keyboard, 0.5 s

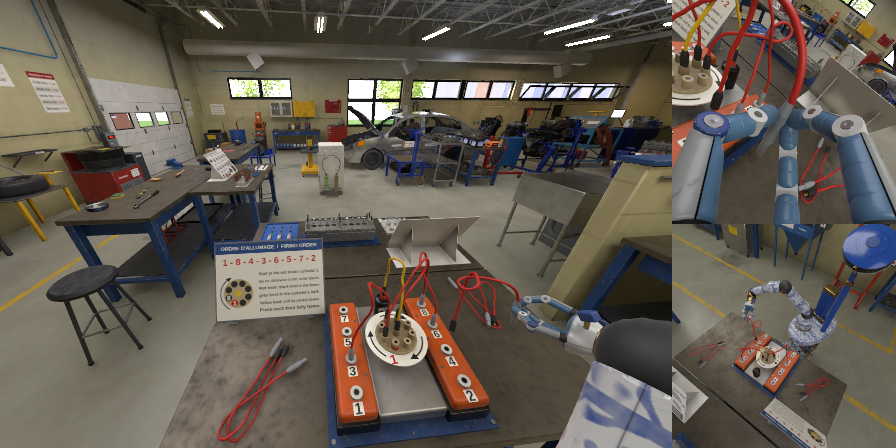R 468 452 410, -56 17 81, 83 2 56, 6, tips 0 -15 144, 7 6 142, -3 7 141. Base. Camera 753, 0 46 89, 100 0 0

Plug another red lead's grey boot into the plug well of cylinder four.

> z2
